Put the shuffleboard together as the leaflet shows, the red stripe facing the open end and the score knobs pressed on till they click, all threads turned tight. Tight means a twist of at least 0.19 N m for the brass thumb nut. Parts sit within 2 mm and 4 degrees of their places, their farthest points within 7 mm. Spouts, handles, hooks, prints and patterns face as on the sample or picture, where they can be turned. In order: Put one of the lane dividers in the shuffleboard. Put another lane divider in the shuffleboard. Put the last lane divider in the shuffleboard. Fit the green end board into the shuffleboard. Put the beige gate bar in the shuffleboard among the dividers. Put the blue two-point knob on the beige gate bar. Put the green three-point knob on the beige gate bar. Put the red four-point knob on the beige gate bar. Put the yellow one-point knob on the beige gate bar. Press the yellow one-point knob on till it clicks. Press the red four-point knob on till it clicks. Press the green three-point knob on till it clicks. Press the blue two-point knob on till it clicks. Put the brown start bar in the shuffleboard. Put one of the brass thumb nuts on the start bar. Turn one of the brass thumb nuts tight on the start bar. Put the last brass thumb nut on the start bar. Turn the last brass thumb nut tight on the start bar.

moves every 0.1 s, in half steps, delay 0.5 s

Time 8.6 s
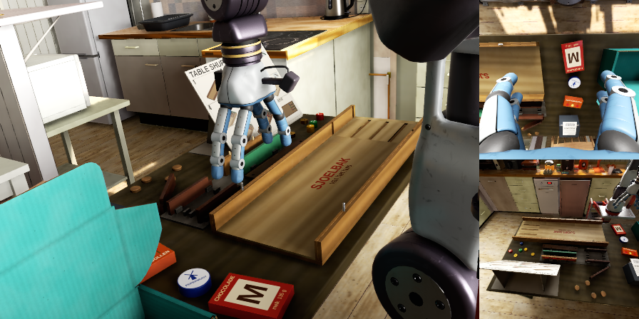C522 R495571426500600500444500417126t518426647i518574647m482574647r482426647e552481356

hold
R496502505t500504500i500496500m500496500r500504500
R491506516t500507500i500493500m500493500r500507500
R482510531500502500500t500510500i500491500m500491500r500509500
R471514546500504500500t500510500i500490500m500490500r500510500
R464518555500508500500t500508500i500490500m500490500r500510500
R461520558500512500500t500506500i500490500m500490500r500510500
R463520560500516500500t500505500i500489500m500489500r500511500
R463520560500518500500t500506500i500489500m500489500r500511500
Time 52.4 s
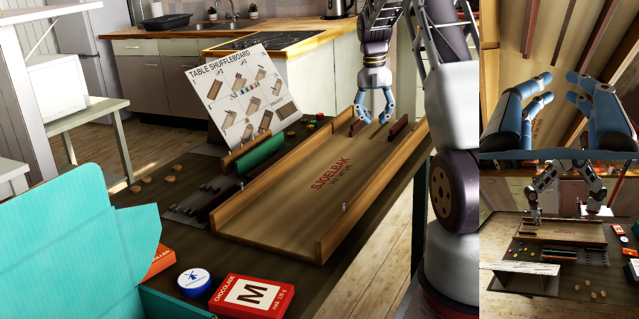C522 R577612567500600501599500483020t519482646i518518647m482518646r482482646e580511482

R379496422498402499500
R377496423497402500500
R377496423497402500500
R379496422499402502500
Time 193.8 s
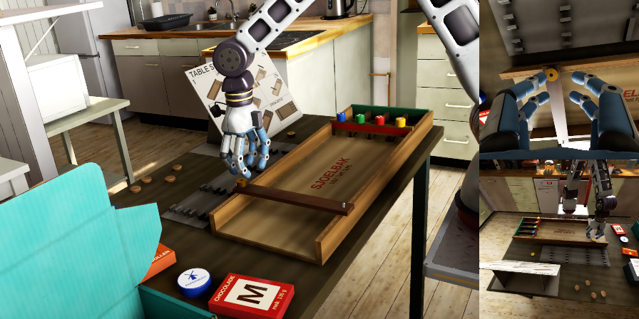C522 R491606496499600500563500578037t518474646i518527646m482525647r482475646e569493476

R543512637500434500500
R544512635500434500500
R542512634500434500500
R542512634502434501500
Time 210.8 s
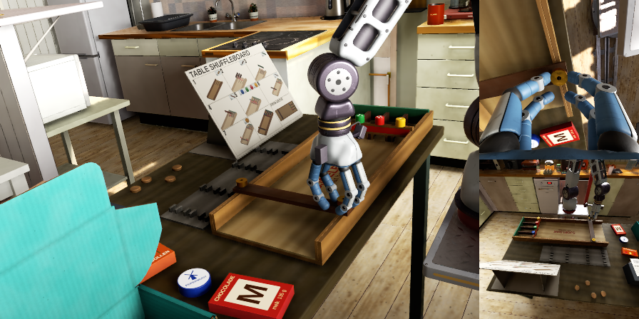C522 R534614455500600500561500420022t518481647i518519647m482516646r482484646e598482461

R512500514500624500500r500508497
R516500512500624500500
R518500509500626500500
R519500504502626501500t500513495i500482493m500493497r500506497
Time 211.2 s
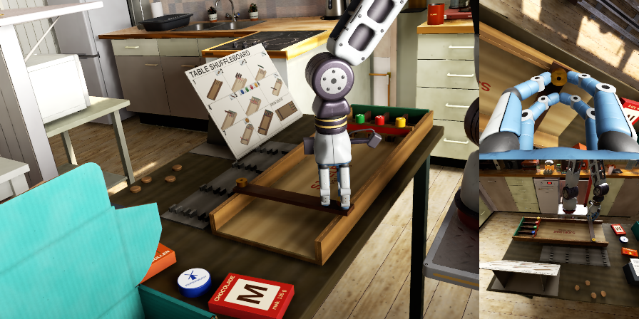C522 R533614459500600500478500402020t518483646i518518646m482506642r482494642e598482462

R520500500500626500500t500512496i500483494m500494498
R519500494500626500500m500495498r500505498
R519500492500626500500t501511496i500484494r500504498
R516500489500624500500t501510496i500485494m500496498r500503498
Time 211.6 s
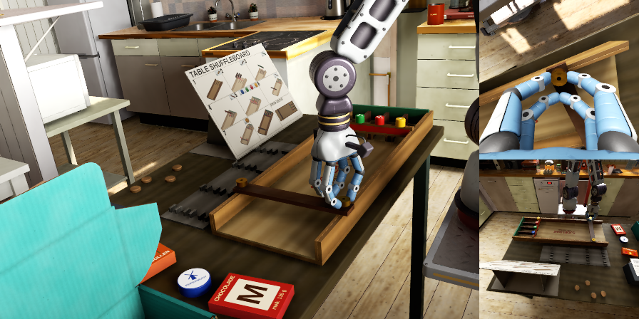C522 R535614462500600500412500453019t518483646i518518646m482506642r482494643e599482463

R514500485500624500500t501509497i500486495m500498499r500502499
R509500482500626500500t500508497i500487496r500501500
R504500481500626500500m500499500r500501500
R500502480500626500500i500488496r500501500
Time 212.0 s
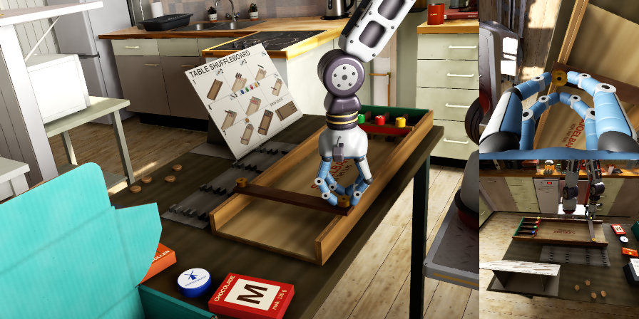C522 R539614462500600500407500537020t518483646i518519646m482506643r482494643e603481463

R497502480502626501500t500507498m500499500
R493500482502626501500r500501500
R490500483500624500500t500506498m500500499
R485502486500626500500i500489497r500499500
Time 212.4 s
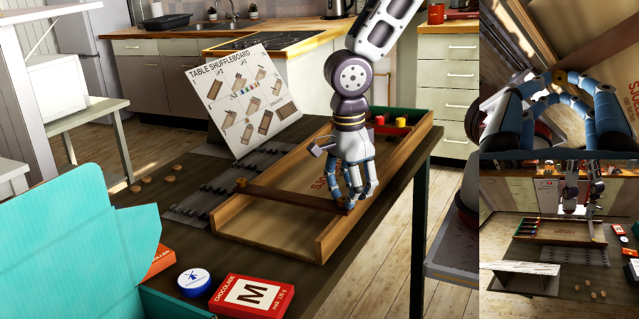C522 R542614459500600500479500598020t518483646i518519646m482507643r482493643e605481462

R486502489500618500500t500506498i500490497m500501500
R490502493500578500500t500505498i500491497m500501501r500498500
R497500498t501506498i500489497m500500501r500500499
R500500500500506500500t501507497i500488496m500499499r500501499
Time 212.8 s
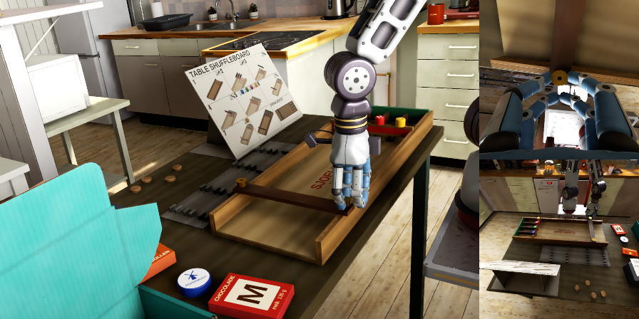C522 R541614455499600501552500585020t518483647i518519646m482507643r482493644e605481461

Rt500508497i500487496m500497499r500503499
Rm500497499
Rt500504499i500493498m500499500r500501500
R500500500500498500500t501500500i500501500m500501500r500499500
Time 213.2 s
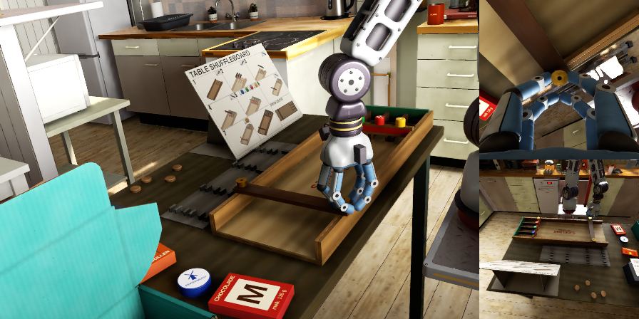C522 R539614453500600500594500535021t518483646i518519646m482508644r482492643e602482461

Rt500499500
R500502500500496500500i500501500m500502500r500498500
R502502501500492500500t500499500m500502500r500498500
R502500501500484500500t500499500i500501500m500502500r500498500
R505500504500458500500t500495500i500505500m500506501r500494501
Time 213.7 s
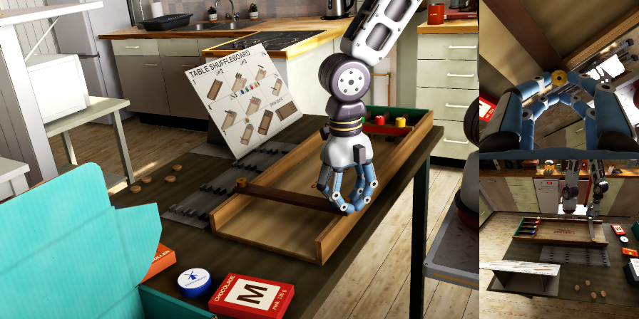C522 R539614454500600500594500535021t518482647i518519646m482507643r482493643e602482461

R510500507500418500500t500495500i500505500m500511502r500490502
R514500511500390500500t500497500m500511503r500490503
R512500514498378499500i500501500m500508502r500492502
R508500516498376499500i500499500m500505501r500495502
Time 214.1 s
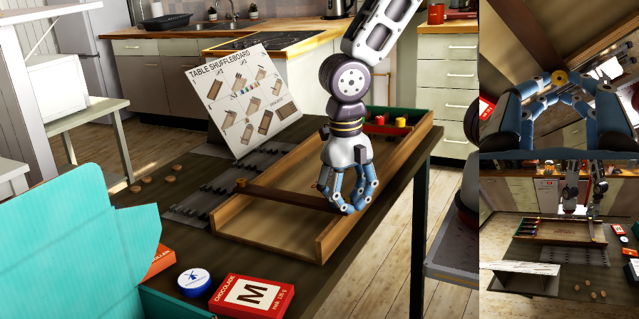C522 R539614454500600500592500539024t519481647i518521647m482509643r482491643e602482461

R504500518500376500500i500498500r500497501
R501500518500376500500
R496500519500376500500r500499500
R494500518500376500500r500499500
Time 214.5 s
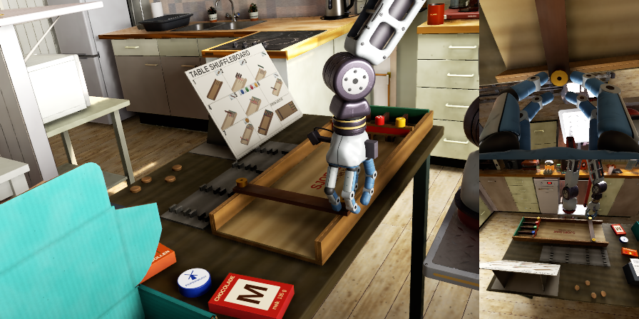C522 R541614455499600501556500583033t519476647i518525647m482520646r482481645e604481461

R491500516500374500500
R486500512500374500500
R483500510501376498500
R481500506501376498500
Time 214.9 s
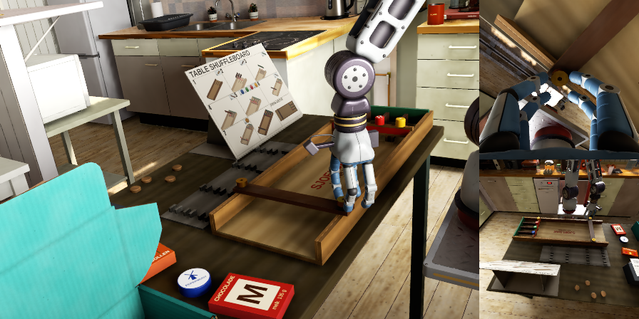C522 R541614459500600500474500597032t519476647i518524647m482523646r482478647e605481462

R482500501500376500500
R481500498498376499500
R482500494500376500500
R483502490500376500500
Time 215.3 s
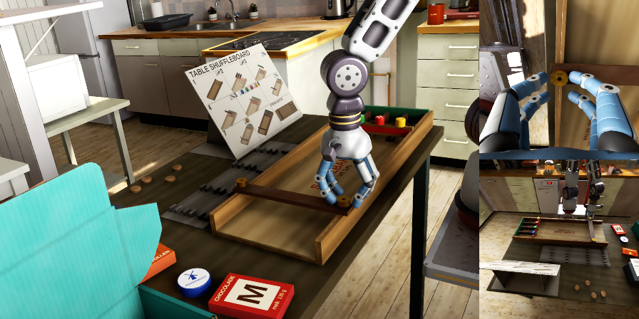C522 R539614462499600500410499543032t519476647i518524647m482523646r482477647e604481463

R488500486500376500500
R489500484500376500500
R493498482500374500500
R496500482500376500500
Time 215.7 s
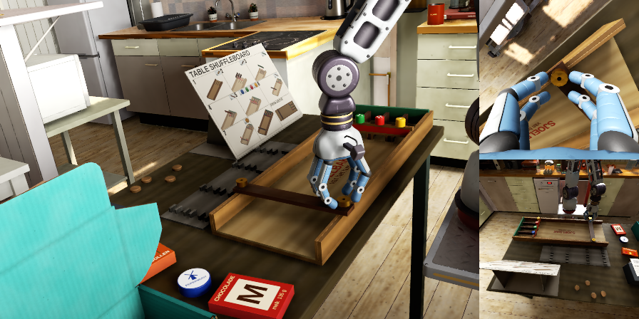C522 R535614462500600500408500460032t519476647i518524647m482523646r482477647e600482463

R502500481501376498500
R506500482501376498500
R510500483498376499500
R512500487498376499500
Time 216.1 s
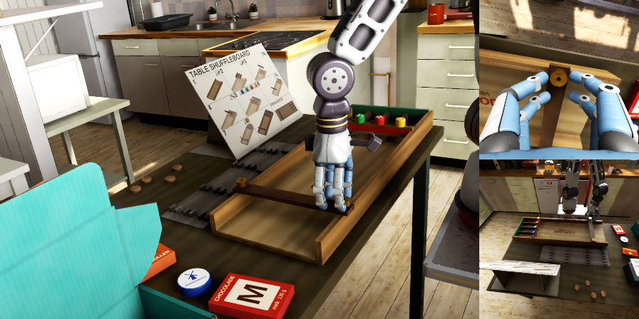C522 R533614459499600500471500404032t519476647i518524647m482523646r482477647e598482462

R516500489500376500500
R512500491500400500500
R506500495500446500500
hold
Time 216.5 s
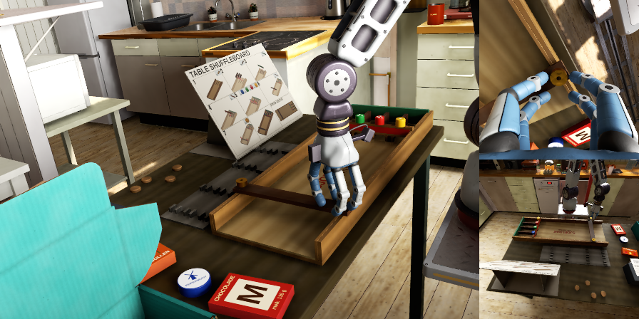C522 R533614455500600501553501415032t519476647i518524647m482523646r482477647e598482461

R502500501
hold
hold
hold
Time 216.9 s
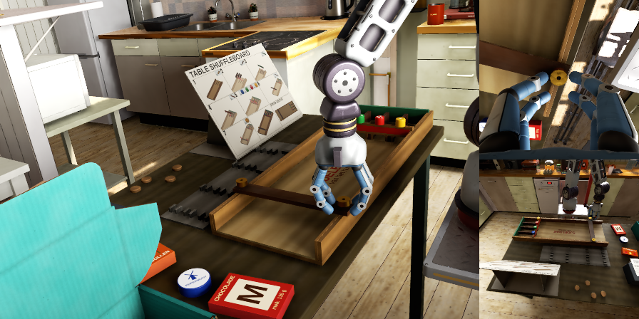C522 R536614453499600500597501475032t519476647i518524647m482523646r482477647e600482461

R499500502500502500500t500504500i500497500m500497500r500503500
R499500502500504500500t500505500i500495500m500496500r500505500
R499500502500508500500t500505500i500495500
R499500502500516500500t500505500i500495500m500496500r500505500
R494500505500554500500t500501499i500498499m500499500r500501499
R488500509500596500500t500506498i500491497m500493498r500508498
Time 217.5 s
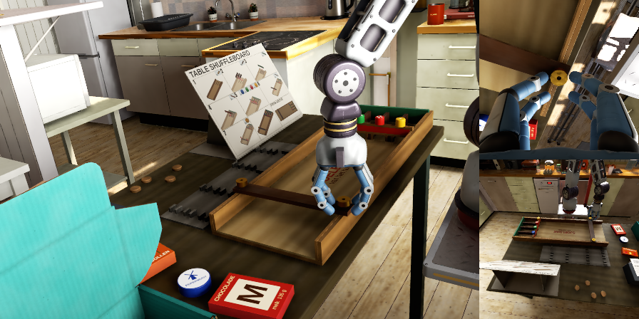C522 R536614453499600500597501477032t519476647i518524647m482523646r482477647e600482461

R486500512500620500500t500511496i500484494m500486495r500514495
R486500515500624500500t500514495i500480492m500483493r500517493
R492498517500626500500m500488495
R496498519500626500500t500514495i500479492m500492497r500508497
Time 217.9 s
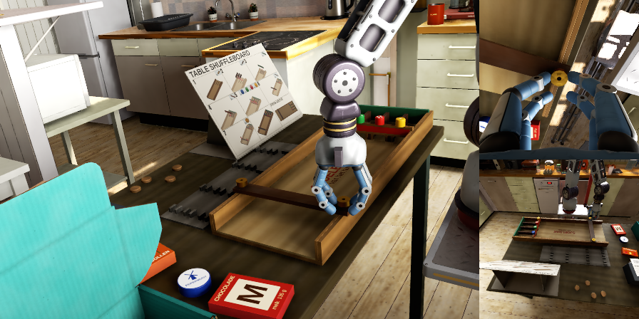C522 R536614454499600500596501471023t519481647i518520647m482519646r482482647e600482461

R498500519500626500500t500513495i500480493m500494498r500506498
R503500520500626500500t500512495i500481493m500496498r500505498
R508500516502626501500t500510496i500483494m500497499r500503499
R511500516502624501500t500509497i500485495m500499500r500501500
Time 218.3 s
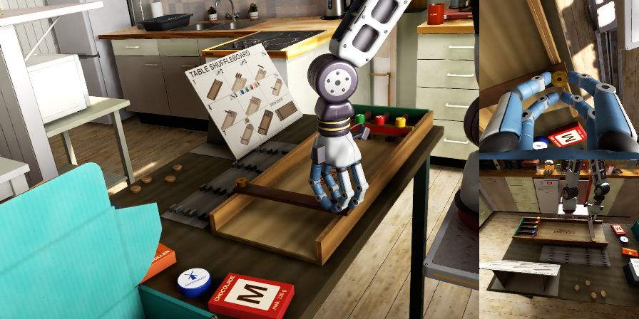C522 R533614456500600500552500414020t518483646i518519646m482507642r482494642e598482461

R513500512500624500500t500508497i500486495m500500501r500500501
R516500509500626500500t500507497i500487496m500501500r500499500
R518500506500626500500i500489496m500501500r500499500
R519500502500626500500t500506498i500490497m500502500r500498500
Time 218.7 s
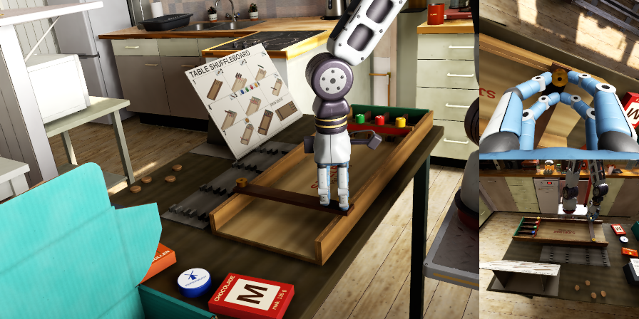C522 R533614460500600500468500405020t518484646i518519647m482507642r482494642e598482462

R518500499500626500500t500507498i500488496m500501500r500499500
R518500493500626500500t500509497i500486495m500498499r500502499
R517500490500624500500t500510497i500485495m500497499r500504499
R515500486500624500500i500486495r500503499
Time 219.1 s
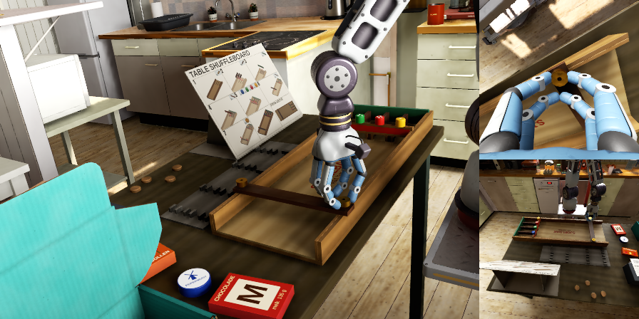C522 R536614462499600500407499463020t518483647i518519647m482508643r482493643e600482463

R511500486501626498500i500487496r500501500
R508500483501626498500t500508497i499488496m500500501r500499500
R503500482500626500500t500507497i499490497m500502501r500498501
R500500480500626500500i499492497m500503501r500497501
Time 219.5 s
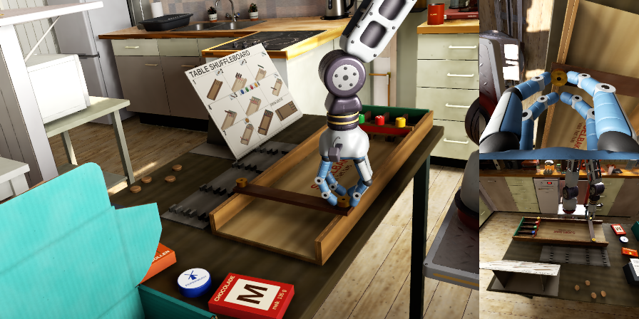C522 R539614462499600500412499547020t518482647i518519647m482509643r482492643e603481463

R496502482500626500500t500506498i499493498m500504501r500496501
R492502484500626500500t500507498i499492498m500502501r500498501
R488500486500626500500t500509497i499488496m500497499r500503499
R486500489500618500500t500511496i499486495m500494498r500506498
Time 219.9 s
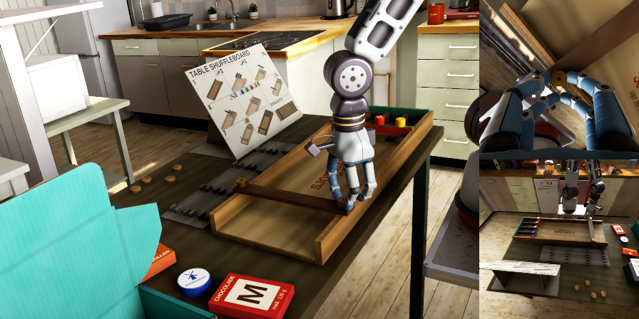C522 R541614459500600500479500598020t518482647i518518647m482508643r482493643e605481462

R490500493500578500500i499487495m500495498r500505498
Rt500509497i499488496m500499500r500501500
Rt500508497i499489496m500501500r500499500
R500500500500500500500t500507498i499491497m500502501r500498501
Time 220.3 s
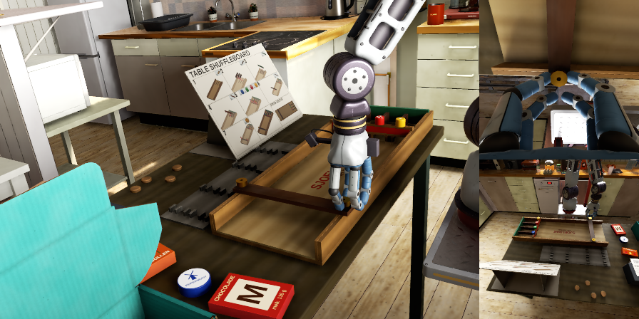C522 R540614455499600500569500572021t518482647i518518647m482511644r482490644e603481461

Ri499492498m500503501r500497501
Ri499492498
Rt500503499i500496499m500501500r500499500
R501500498500498500500t500500499i500499500m500498500r500502500
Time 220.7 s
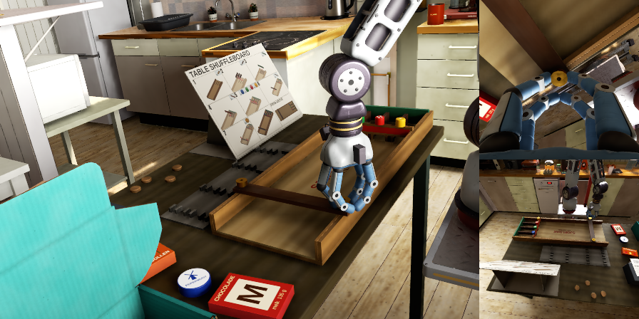C522 R539614454500600500594501535020t518482647i518518647m482508643r482494643e602482461

Rt500499500i500500499m500499500r500501500
R500500500500496500500i500501500
R502502501500492500500t500499500m500501500r500499500
R502500501500484500500t500499500i500501500m500502500r500498500
R506500502500458500500t500495500i500505500m500506500r500494500
R511500506500420500500m500510501r500489501
R513500512500390500500t500498500m500510502r500489502
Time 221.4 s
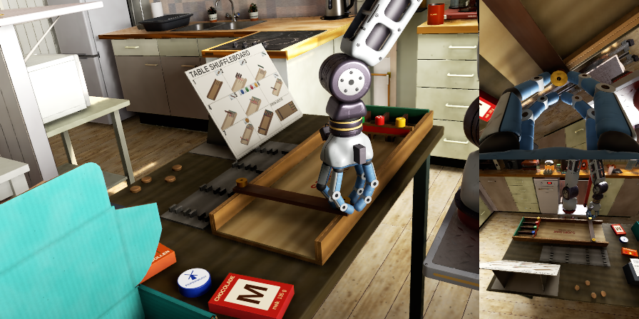C522 R539614454499600500594500535023t518481647i518520647m482509644r482492644e602482461

R511500516500378500500i500500499m500508502r500491502
R508500516500376500500
R506500519500376500500i500499500r500497501
R501500518500376500500
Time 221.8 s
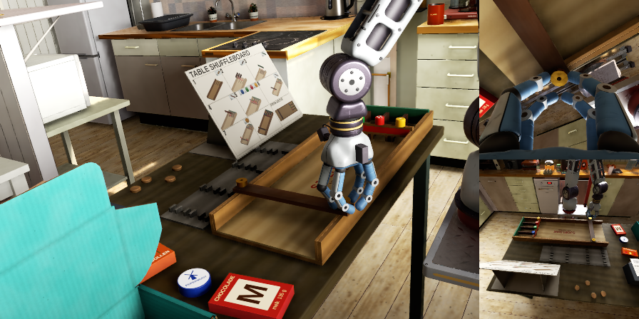C522 R539614454499600500588500548027t518479647i518522647m482512644r482490644e603481461

R497500518500374500500m500501500
R492500517500374500500
R490500517500376500500
R486500512500376500500
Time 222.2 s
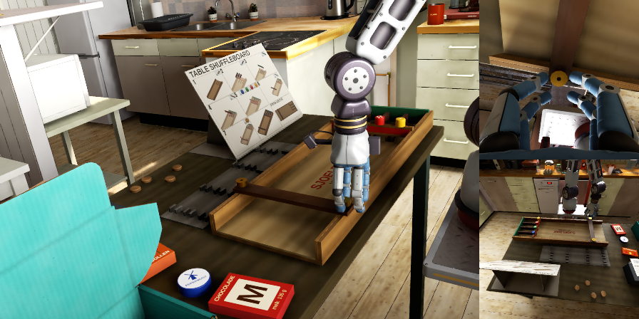C522 R541614457499600500527500596032t518476647i518524646m482522646r482478646e605481462

R483500510500376500500
R481500506500376500500
R482500504500376500500
R482500497500374500500
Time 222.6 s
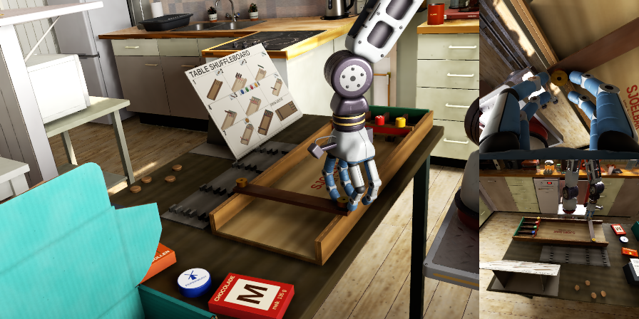C522 R541614460499600500444500583032t518476647i518524647m482523646r482477647e605481462

R482500494500374500500
R483500490500376500500
R487500488500376500500
R489500484500376500500
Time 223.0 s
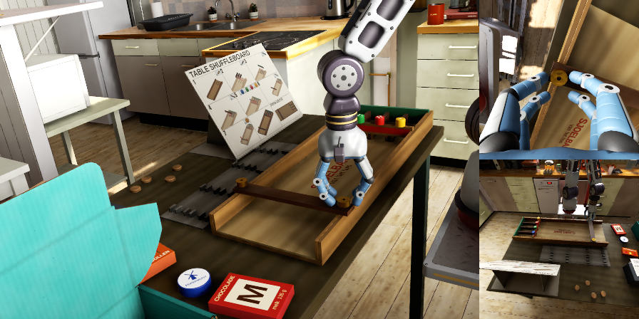C522 R537614462499600500400499502032t518476647i518524647m482523646r482477647e601482463

R493500482500376500500
R497500480500376500500
R502500481500376500500
R506500482500376500500
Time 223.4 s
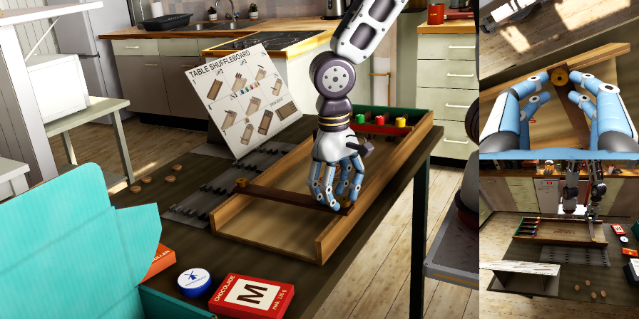C522 R534614461500600500426500433032t518476647i518524647m482523646r482477647e599482463

R509500484500376500500
R514500485500376500500
R514500488500376500500
R512500491500402500500
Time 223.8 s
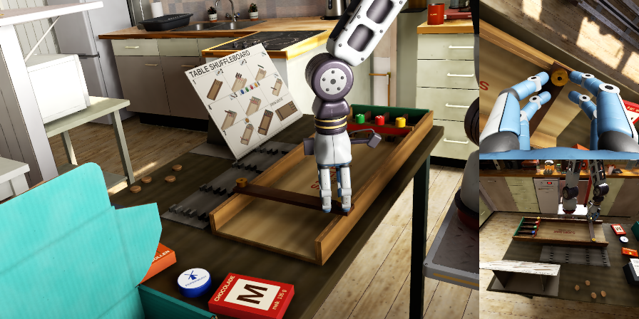C522 R533614457500600500513500401032t518476647i518524647m482523646r482477647e597482461

R505500496498446499500
hold
hold
hold
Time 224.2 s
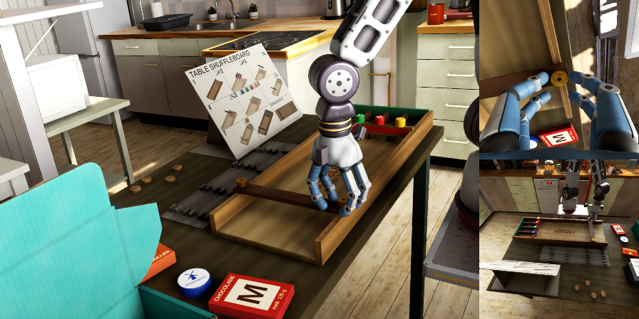C522 R534614455500600500577501437032t518476647i518524647m482523646r482477647e599482461

R500500500500504500500t500505500i500496500m500497500r500504500
R500500500502506501500t500506499i500495500m500496500r500505500
R500500500502508501500t500506500i500495500m500496501r500505500
R497500500500516500500i500495500m500496500r500504500
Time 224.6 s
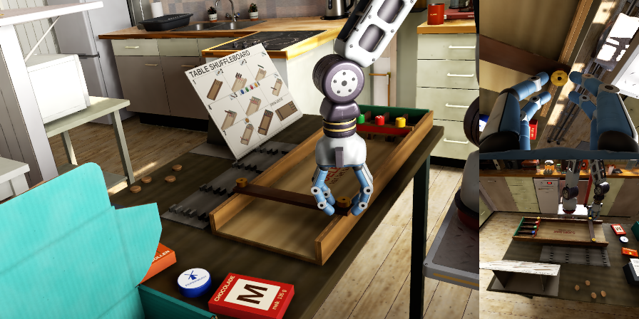C522 R536614454500600500597500477032t518476647i518524647m482523646r482477647e600482461

R492500504500554500500t500503499i500496499m500497499r500503499
R488500509500594500500t500508496i500488495m500490496r500510496
R486500512499618502500t500513494i500481492m500485493r500516493
R488500516499624502500t500514495i500481492m500485494r500515494
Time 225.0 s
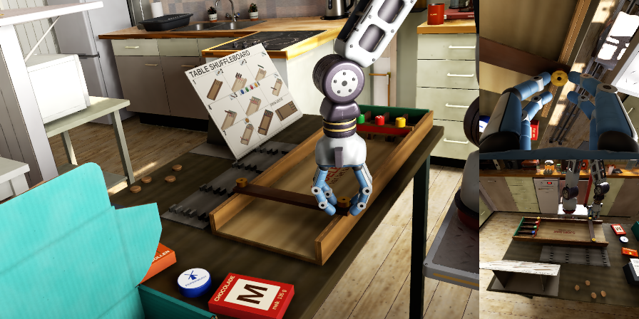C522 R536614454499600500597501474024t518481647i518521647m482520646r482481647e600482461

R492498517500626500500t500513495i500481492
R494498518500626500500i500480492m500494498
R498500519500626500500t501512495i500481493m500495498r500505498
R504500518500626500500t501511495i500483493m500496498r500504498
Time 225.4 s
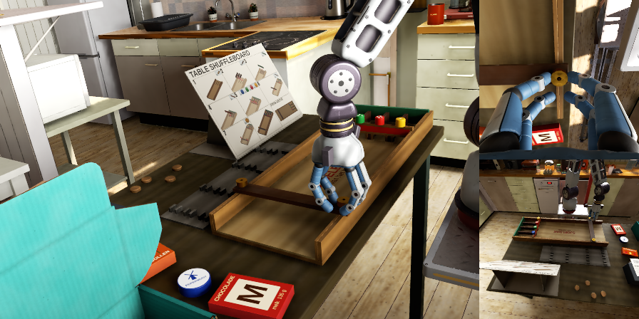C522 R534614455500600500576500435021t518482646i518519647m482513644r482488644e599482461

R508500516500626500500t500510496i500483494m500497499r500503499
R511498516500626500500i500484494m500498499
R515498514500626500500t500511496m500497499
R516500509500626500500
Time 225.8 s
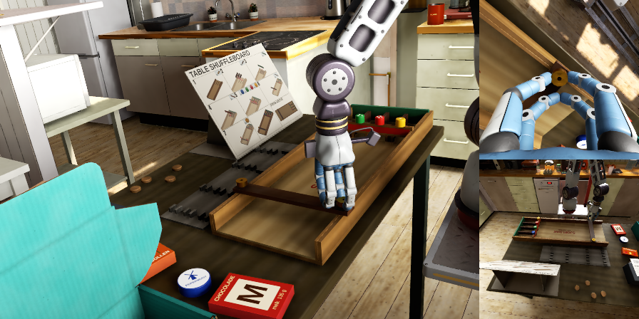C522 R533614458499600500500500400020t518483646i518519646m482507642r482495642e597482462

R519500504500624500500
R519500502500626500500
R520500497500626500500
R518500493500626500500
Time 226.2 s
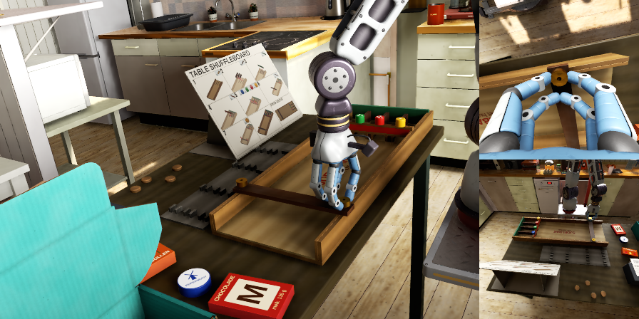C522 R534614461499600500423499436020t518483646i518519646m482507642r482494642e599482462

R516500489500626500500
R512500487500626500500
R509500484500626500500t500510496i500485494m500498499r500502499
R506500482500626500500
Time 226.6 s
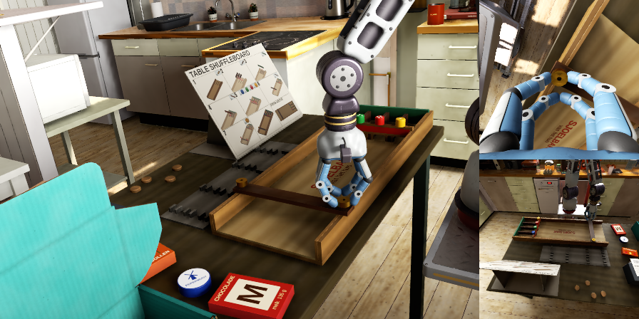C522 R538614462499600500401499517020t518483646i518519646m482507642r482494642e602482463

R502500481500626500500
R499500482499626502500
R495500484499626502500
R492500484500624500500t501511496i500484494m500497499r500503498
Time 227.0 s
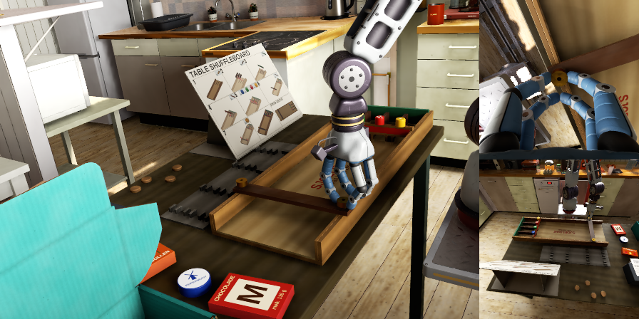C522 R541614460499600500449499586020t518483646i518519646m482507642r482494642e604481462

R488500486500626500500
R486500489500618500500
R489500494500578500500t500512495i500483494m500496498r500504498
R494500498500532500500
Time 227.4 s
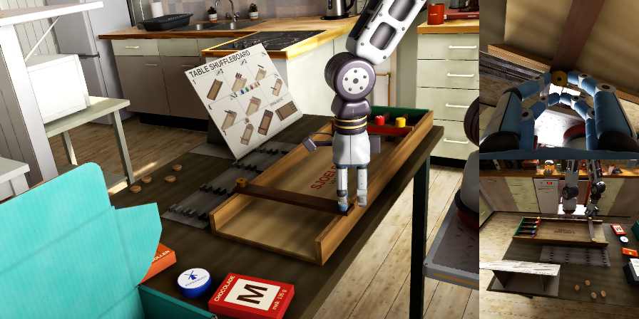C522 R541614456499600500533500595020t518483646i518519646m482507642r482494642e604481462

hold
R500500500500500500500t500512495i500482493m500495498r500505498
Ri500481493
Rt500506498i500490497m500497499r500503499
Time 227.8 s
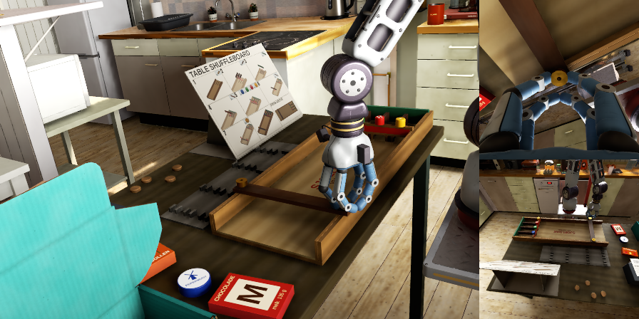C522 R539615454499600500591501540020t519483646i518519646m482507642r482494642e602481461

Rt500501500i500500501m500501500r500499500
R500500500500498500500t500499500i500501500
R500500500500496500500m500501500r500499500
R502500501500492500500t500499499i500500499m500501500r500499500
R504500501500484500500i500501500m500501500r500499500
R506500502500460500500t500496500i500504500m500504500r500496500
R510500507500422500500t500496500
R512500511500394500500i500502500m500505501r500495501
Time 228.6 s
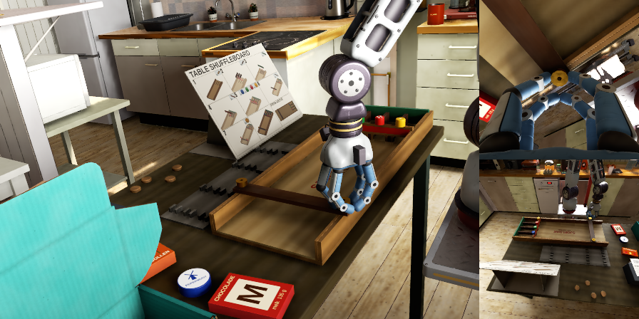C522 R538614454499600500594500535023t518481647i518521647m482508642r482493642e602482461

R512500514500382500500m500508503r500491503
R508500516500382500500i500499500m500509503r500490503
R505500516500382500500t500500501m500508503r500491503
R502500517500380500500
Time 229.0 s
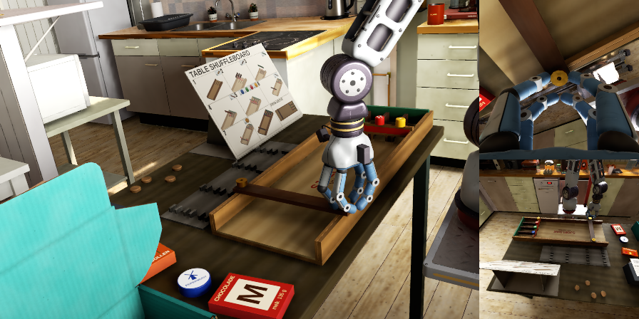C522 R540614454499600500580500561030t518478646i518524647m482511642r482490642e603481461

R500500517500380500500m500503501r500497501
R494500518501382498500
R491500516501382498500r500499500
R488500513500380500500
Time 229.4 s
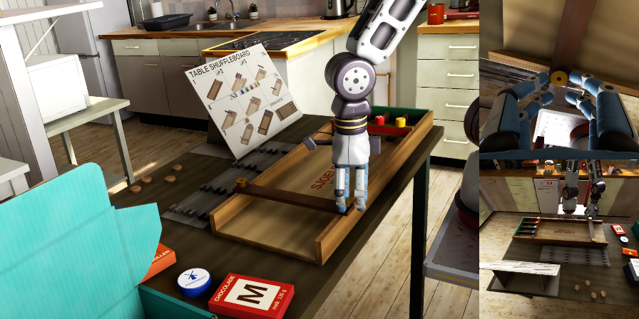C522 R541614457499600500521500598032t518476646i518524647m482519645r482481645e604481462

R484500511500380500500r500499500
R482500507500380500500
R482500504500382500500
R483500500500382500500
